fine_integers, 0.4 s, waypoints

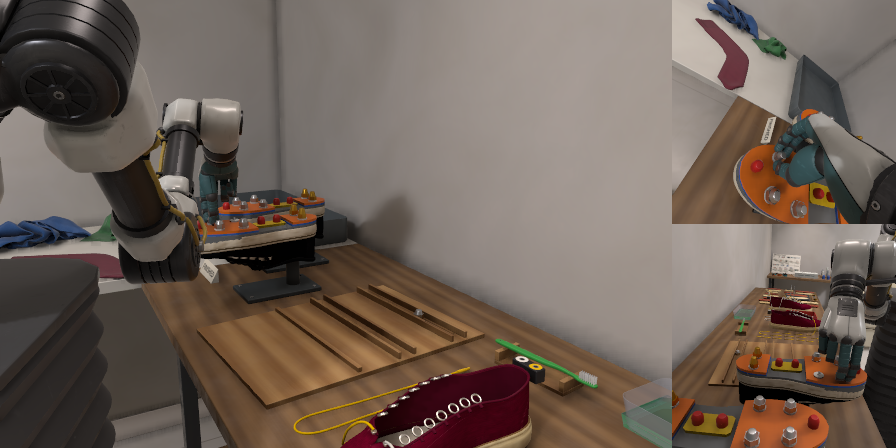R 614 -215 169, 0 1 -100, 98 22 0, 10, tips 15 34 124, 24 59 125, 6 59 125, -10 40 60, -21 40 54. Base. Camera -496 -360 418, 97 -9 -24, -10 -100 -1
61428,-21525,16881,-19611,-24417,-102,1010,1476,3393,12421,2398,5883,12521,640,5921,12536,-977,4014,6026,-2117,3981,5407,0,0,0

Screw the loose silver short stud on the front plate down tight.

61523,-21517,16992,-28600,-12896,26,0,1676,5693,11521,2196,4799,12127,525,4838,12012,-977,4114,5726,-2118,4081,5207,0,-7,-4
